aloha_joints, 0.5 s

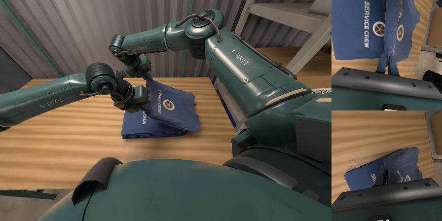R joints 103 10 -118 59 -91 92 -109, 602 -180 985, 11 -49 -86, -45 -80 40, 7. L joints 84 17 -85 105 -101 65 -116, 409 -100 985, 12 -49 -86, -45 -80 39, 7. Torso joints 396. Base. Head -26 49. Camera 100 -34 1322, 60 -29 -75, -43 -90 0
[1.473, 0.294, -1.489, 1.827, -1.755, 1.127, -2.030, 0.07, 1.801, 0.166, -2.067, 1.032, -1.580, 1.600, -1.895, 0.06, 0.396, 0.000, 0.000, 0.000, -0.449, 0.848]

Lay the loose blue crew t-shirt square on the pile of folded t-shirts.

[1.443, 0.348, -1.518, 1.842, -1.787, 1.108, -2.058, 0.06, 1.745, 0.103, -2.062, 0.944, -1.587, 1.564, -1.899, 0.05, 0.396, 0.000, 0.000, 0.000, -0.449, 0.848]
